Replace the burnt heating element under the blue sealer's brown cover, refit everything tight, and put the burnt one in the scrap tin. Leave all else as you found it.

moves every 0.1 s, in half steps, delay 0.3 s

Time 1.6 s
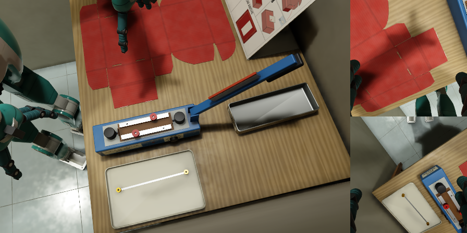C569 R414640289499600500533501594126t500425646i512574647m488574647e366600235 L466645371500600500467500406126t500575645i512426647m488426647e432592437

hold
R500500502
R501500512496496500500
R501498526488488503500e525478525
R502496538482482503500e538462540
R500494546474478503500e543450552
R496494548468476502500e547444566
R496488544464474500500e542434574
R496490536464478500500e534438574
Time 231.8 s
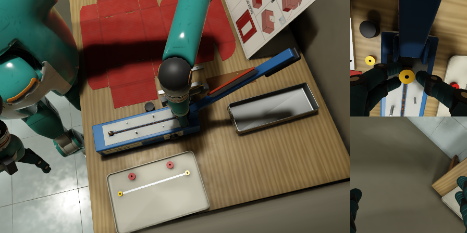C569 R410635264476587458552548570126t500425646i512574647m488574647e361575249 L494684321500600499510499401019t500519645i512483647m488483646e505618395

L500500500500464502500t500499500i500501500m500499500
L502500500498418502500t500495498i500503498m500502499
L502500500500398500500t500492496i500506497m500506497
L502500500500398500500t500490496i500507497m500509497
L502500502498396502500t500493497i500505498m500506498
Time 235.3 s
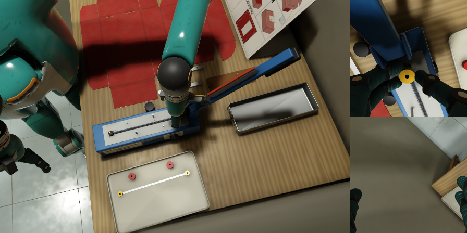C569 R410635264476587458552548570126t500425646i512574647m488574647e361575249 L494683321500600499483499401015t500516646i512485647m488484647e505618395

L502500500498398502500t500489496i500507497m500507497
L502500502498396500500i500508497m500508497
L500500502500402500500t500493497i500506498m500506498
L500498502500438500500t500498499i500502499m500502499
L500500500500482500500t500501500i500499500m500499500
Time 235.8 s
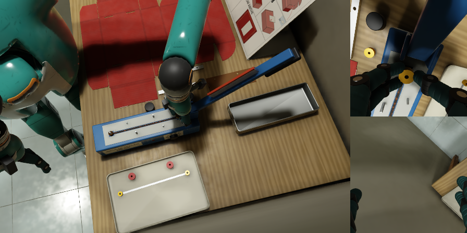C569 R410635264476587458552548570126t500425646i512574647m488574647e361575249 L495684321500600499565499424011t500514645i512487646m488485646e505618395

L500500500500536500500t500502500i500497500m500497500
L500500498500580500500t500503500i500497500m500497500
L498500498500600500500
L498500498502604500500
L498500500502604498500m500501500
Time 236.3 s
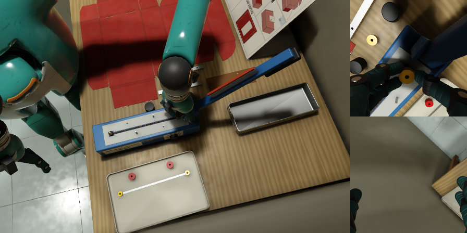C569 R410635264476587458552548570126t500425646i512574647m488574647e361575249 L495683321500600499563499422017t500517645i512484646m488482646e505618395

L498500500500596498500t500496500i500504500m500503500
L498500500500562500500m500504500
L500500500500526500500t500496500i500504500m500504500
Lt500499500i500501500m500499500
L500500500t500495498i500504498m500502499
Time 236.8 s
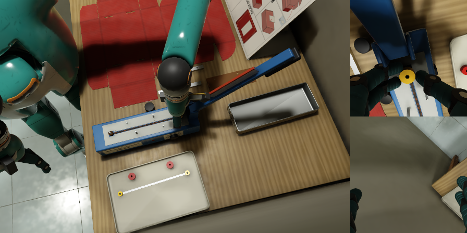C569 R410635264476587458552548570126t500425646i512574647m488574647e361575249 L494683321500600499487499401016t500517645i512485646m488483646e505618395

Lt500491496i500507497m500505498
Lt500489495i500509496m500508497
L500500500500494500500i500508497
L500498500500458500500m500507498e500494500
L502498500500418502500
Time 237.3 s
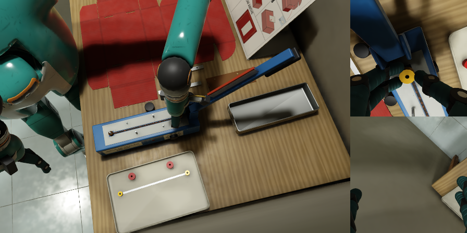C569 R410635264476587458552548570126t500425646i512574647m488574647e361575249 L494683321500600499482499402013t500516645i512486646m488484646e505618395

L502498502500400502500
L502500502500396500500
L502500502498396500500
L502498502498404500500t500493497i500505498m500505498
L500498502500438500500t500498499i500502499m500502499
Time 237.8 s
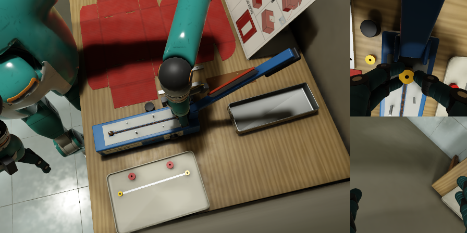C569 R410635264476587458552548570126t500425646i512574647m488574647e361575249 L495684321500600500549500413011t500514645i512487646m488485646e505618395

L500500500500480500500t500501500i500499500m500499500
L500500500500536500500t500502500i500498500m500498500
L500500498500580500500t500502500i500498500m500498500
L498500498502600500500
L498500498502604498500e502492496
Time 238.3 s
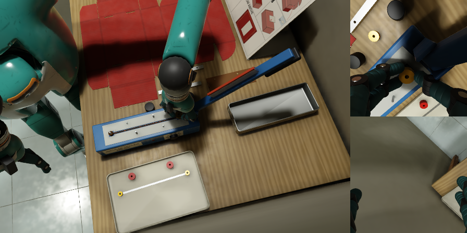C569 R410635264476587458552548570126t500425646i512574647m488574647e361575249 L495683321500600499576499435015t500516645i512485646m488483646e505618395

L498500500500604498500
L498500500500598500500t500498501i500503501m500503501
L498500500500564500500t500497501i500504501m500504501
L498500500500520500500t500501500m500504500
L500500500500462500500t500499499i500502499m500501499
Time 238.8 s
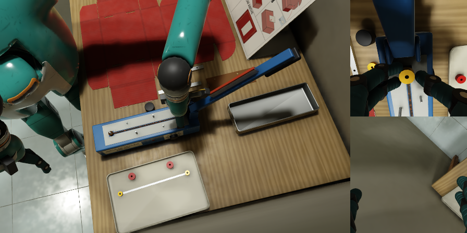C569 R410635264476587458552548570126t500425646i512574647m488574647e361575249 L494683321500600499493499400017t500517645i512484646m488483646e505617395

L502502500500418502500t500494498i500505498m500503499
L502500500500400502500t500490497i500506497m500506498
L502500500500398500500m500507497
L502500500498396500500t500493498m500506498
L500498502498402500500t500495498i500503499m500505498
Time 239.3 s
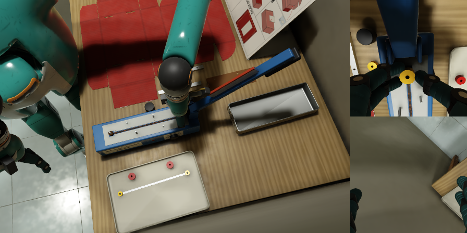C569 R410635264476587458552548570126t500425646i512574647m488574647e361575249 L494684321500600500522500402013t500516645i512487647m488484647e505618395

L500498502500438500500t500499500i500501500m500502500
L500500500500482500500t500501500i500499500m500499500
L500500498500536500500t500502500i500498500m500498500e500492498
L500500498500580500500t500503500i500497500m500496500
L500500498502600500500m500497500
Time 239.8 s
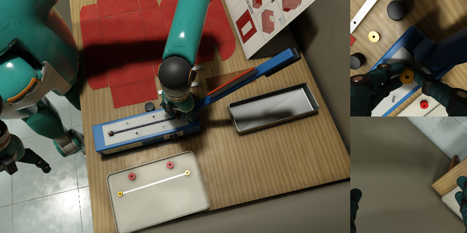C569 R410635264476587458552548570126t500425646i512574647m488574647e361575249 L495683321501600500582499443013t500516645i512486647m488484647e505619395

L498500500502604498500
L498500500500604498500i500498500
L498500500500598500500t500496500i500504500m500505500
L498500500500564500500t500495500i500505500
L498500500500518500500t500495500i500505500m500505500
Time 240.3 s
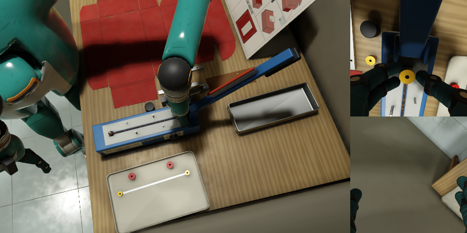C569 R410635264476587458552548570126t500425646i512574647m488574647e361575249 L494683321501600500520500402019t500519645i512484647m488481647e505618395

L500500500500462500500t500499499i500501499m500501499
L502500500500420502500t500495498i500504498m500504498
L502500500500400502500t500491496i500506497m500507497
L502500500500396500500
L502500502498396500500t500493497e500496502
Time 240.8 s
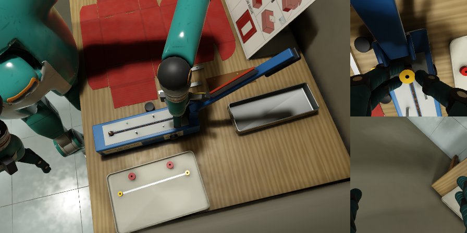C569 R410635264476587458552548570126t500425646i512574647m488574647e361575249 L494683321500600500503499400015t500517646i512486647m488484647e505617395

L502498502498402500500t500495498i500503499m500504499
L500498502500438500500t500499500i500501500m500501500
L500500500500482500500t500501500i500499500m500499500
L500500500500536500500t500502500i500498500m500498500
L500500498500580500500t500503500i500497500m500497500
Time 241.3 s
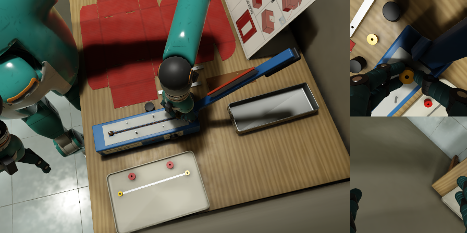C569 R410635264476587458552548570126t500425646i512574647m488574647e361575249 L495683321501600500582499443012t500515645i512487646m488485646e505618395

L498500498502600500500
L498500498502604498500
L498500498500604498500i500499500
L498500500500598500500t500496500i500504500m500504500
L498500500500564500500t500495500m500505500
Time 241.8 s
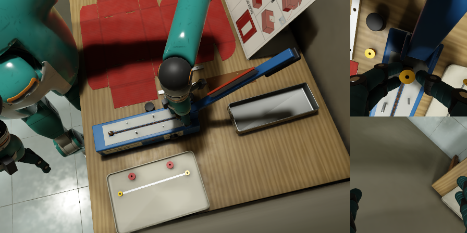C569 R410635264476587458552548570126t500425646i512574647m488574647e361575249 L494683321501600500529500404019t500519645i512484646m488482647e505618395

L500500500500518500500t500495500i500504500m500505500
L500500500500462500500t500498499i500501499m500501499
L502500500500420500500t500495497i500504498m500504498
L502500500500400502500t500492497i500506498m500506498e500496500
L502500502498396502500t500492497
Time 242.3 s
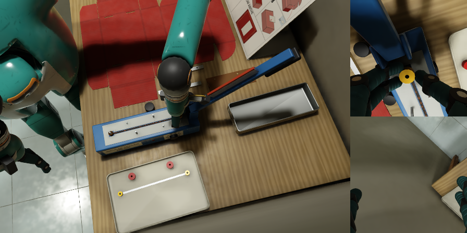C569 R410635264476587458552548570126t500425646i512574647m488574647e361575249 L494683321500600499495500400015t500516646i512485647m488484647e505618395

L502500502498396500500m500505498
L502500502500402500500t500495498i500504498m500504498
L500500502500438500500t500498500i500501500m500501500
L500500500500482500500t500501500i500499500m500499500
L500500500500536500500t500502500i500497500m500498500
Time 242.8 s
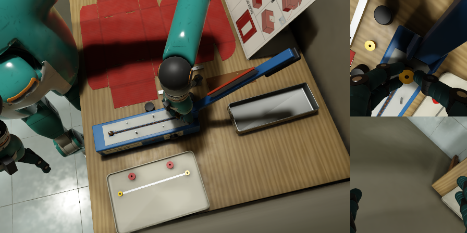C569 R410635264476587458552548570126t500425646i512574647m488574647e361575249 L495683321500600499571499430012t500515645i512487646m488485646e505618395

L500500500500580500500t500503500i500497500m500497500
L498500498502600500500
L498500498502604498500m500498500
L498500498500604498500i500499500m500499500
L498498500500598500500t500496500i500504500m500504500
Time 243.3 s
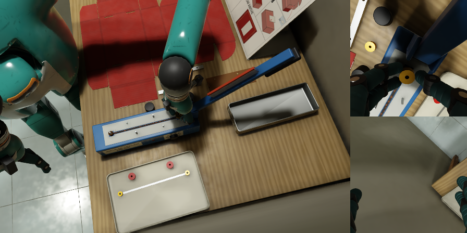C569 R410635264476587458552548570126t500425646i512574647m488574647e361575249 L495683321500600500547500412018t500518646i512483646m488482646e505618395

L498500500500562500500t500495500m500505500
L500500500500524500500t500495500i500504500m500505500
L500500500500506500500t500498500i500501500m500501500
Lt500494497i500504498m500503498
Lt500490495i500507497m500506497
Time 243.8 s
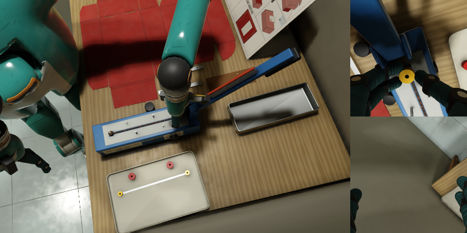C569 R410635264476587458552548570126t500425646i512574647m488574647e361575249 L494683321500600499483499401015t500516646i512485647m488484647e505617395

Lt500488495i500509497m500508497
L500500502500494500500
L500500502500458500500
L502500502500418502500
L502500500500400502500e500498500
L502500502500398500500t500491496i500505498m500506498
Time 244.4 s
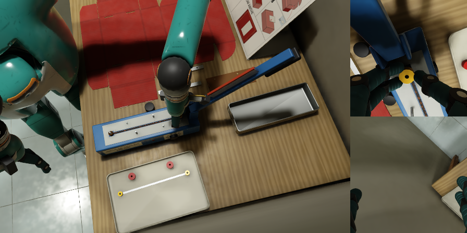C569 R410635264476587458552548570126t500425646i512574647m488574647e361575249 L494683321501600499495499400012t500515645i512486646m488485646e505618395

L502500502498396500500
L502500502498402502500t500494498i500504499m500504499
L500500502500438502500t500498500i500501500m500502500
L500500500500482500500t500501500i500499500m500499500
L500500498500536498500t500502500i500498500m500498500
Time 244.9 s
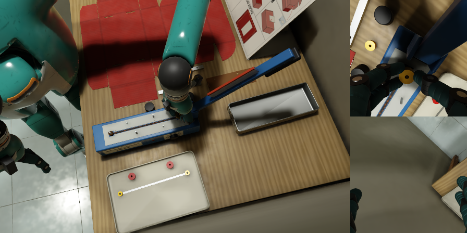C569 R410635264476587458552548570126t500425646i512574647m488574647e361575249 L495683321500600499571499430012t500514645i512487646m488485646e505618395

L500500498500580498500t500503500i500497500m500497500
L498500498502600500500
L498500500502604500500i500499500
L498500500500604498500t500501500i500498500m500500499
L498500500500598498500t500495500i500504500m500504500
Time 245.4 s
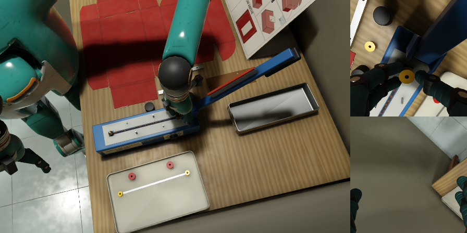C569 R410635264476587458552548570126t500425646i512574647m488574647e361575249 L495683321500600500547500412018t500518646i512483646m488482647e505618395

L498500500500564500500t500494500i500505500m500505500
L500500498500518500500t500499499
L500500500500462500500t500500499i500500499m500505500e502494498
L502500500500418500500t500494498i500503499m500502499
L502500500500400502500t500489497i500506498m500505498
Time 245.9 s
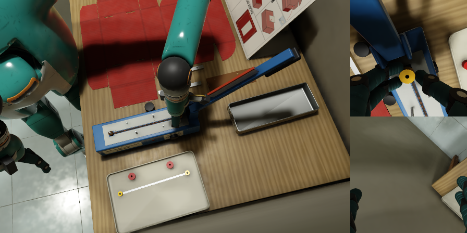C569 R410635264476587458552548570126t500425646i512574647m488574647e361575249 L494683321500600499483499401015t500516646i512485647m488484647e505618395

L502500500498396502500t500486495i500508497m500508496
L502500502498396502500i500508497m500509496
L500500502500404500500t500492497i500506498m500507498
L500500502500436500500t500498499i500502500m500502500
L500500500500480500500t500501500i500499500m500499500
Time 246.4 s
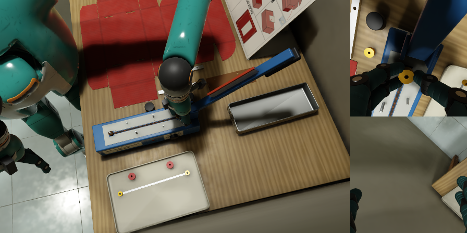C569 R410635264476587458552548570126t500425646i512574647m488574647e361575249 L495683321500600499565499424011t500514645i512487646m488485646e505618395

L500500500500536500500t500502500i500498500m500497500
L500500500500582500500t500503500i500496500m500496500
L498500500500600500500t500503500m500496500
L498500498502604498500m500498500
L496500498502604498500
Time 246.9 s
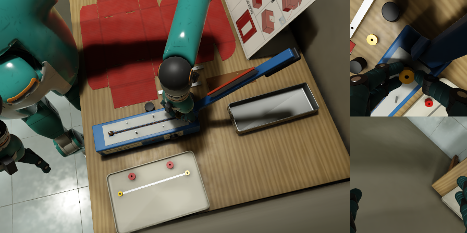C569 R410635264476587458552548570126t500425646i512574647m488574647e361575249 L495683321500600499570499429016t500516646i512485647m488483647e505618395

L496500498500598500500t500495500i500504500m500505500e500490498
L498500500500564500500i500505500
L502500500500518500500t500495500i500505500m500506500
L502502502500462500500t500500499i500500499m500506500
L502500502500420500500t500495498i500503499m500503499
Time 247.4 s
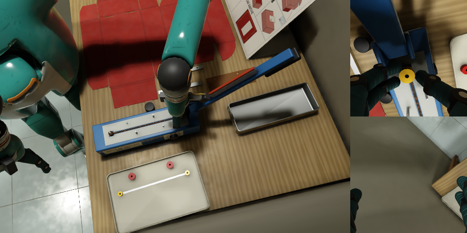C569 R410635264476587458552548570126t500425646i512574647m488574647e361575249 L494683321500600499484500401016t500516646i512484647m488483647e505617395

L502500500500400500500t500491496i500505498m500505497
L502500500498396500500t500487495i500508497m500507496
L502500502498396502500
L502500502498404502500t500492497i500506498m500505498
L502500502500436500500t500498499i500502500m500502500
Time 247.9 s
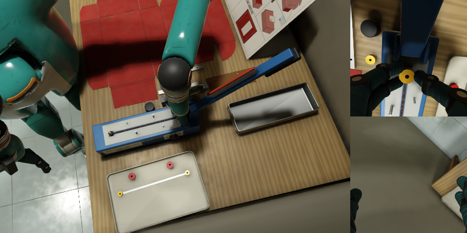C569 R410635264476587458552548570126t500425646i512574647m488574647e361575249 L494683321501600500549499413011t500514645i512486646m488486646e505618395

L500500502500480500500t500501500i500499500m500499500
L500500500500536500500t500503500i500497500m500498500
L500500500502582500500t500503500i500496500m500496500
L498500498502602498500t500503500m500497500
L498500498500604498500
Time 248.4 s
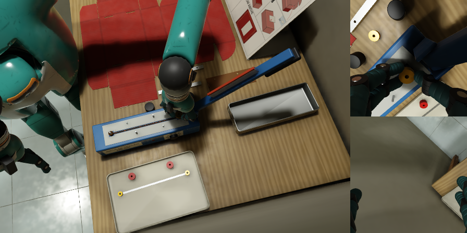C569 R410635264476587458552548570126t500425646i512574647m488574647e361575249 L495683321500600499581499441014t500516645i512485646m488485647e505618395

L498500498500604500500
L498498500500598500500t500496500i500504500m500504500e500490500
L498500500500562500500t500495500m500505500
L500500500500518500500t500495500i500504500m500505500
L500502500500464500500t500500499i500505500m500500499
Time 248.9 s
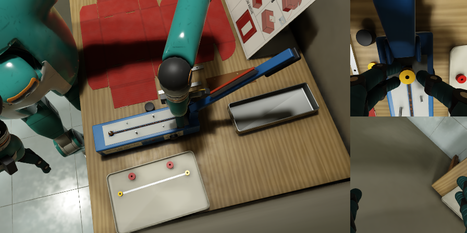C569 R410635264476587458552548570126t500425646i512574647m488574647e361575249 L494683321500600500493500400019t500518645i512483646m488482647e505617395

L502500500500420500500t500496498i500502499m500502499
L502500500500400500500t500492497i500504498m500506498
L502500500498396502500t500489496i500505497m500509497
L502500502498396502500t500492497i500504498m500507498
L500500502500402500500t500495498i500502499m500504498
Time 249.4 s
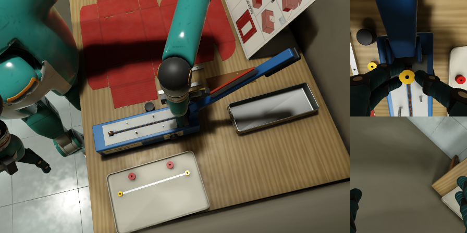C569 R410635264476587458552548570126t500425646i512574647m488574647e361575249 L494683321500600500522500402013t500516645i512487646m488484646e505617395

L500500502500436500500t500499500i500501500m500501500
L500500500500482500500t500501500i500499500m500499500
L500500500500536500500t500502500i500498500m500498500
L498500498500580500500t500503500i500497500m500497500
L498500498500600498500e502490498
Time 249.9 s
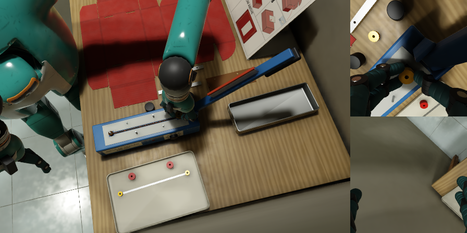C569 R410635264476587458552548570126t500425646i512574647m488574647e361575249 L495683321500600500582499443013t500515645i512486646m488484646e505619395

L498500498502604498500
L498498500502604500500m500501500
L498498500500598500500t500496500i500503500m500504500
L498500500500564500500t500495500i500504501m500505500
L500502500500526500500m500505500
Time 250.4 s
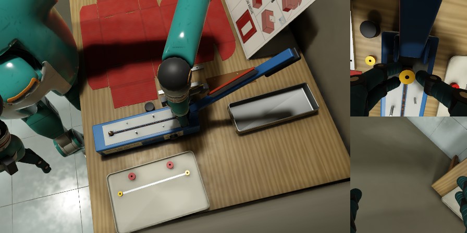C569 R410635264476587458552548570126t500425646i512574647m488574647e361575249 L494683321500600500510500401019t500518645i512483646m488482646e505617395

L500502500t500498500i500501500m500501500
Lt500495498i500504498m500504499
Lt500490495i500507496m500507497
Lt500489495i500508497m500508497
L500500500500492500500t500489496i500508497m500508497
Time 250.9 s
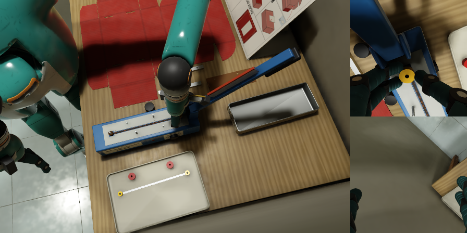C569 R410635264476587458552548570126t500425646i512574647m488574647e361575249 L494683321500600499481499402015t500516646i512485647m488484647e505617395

L502500500500458500500
L502500502500420500500m500508497
L502500502500400500500
L502500502500396502500
L502500502498396502500
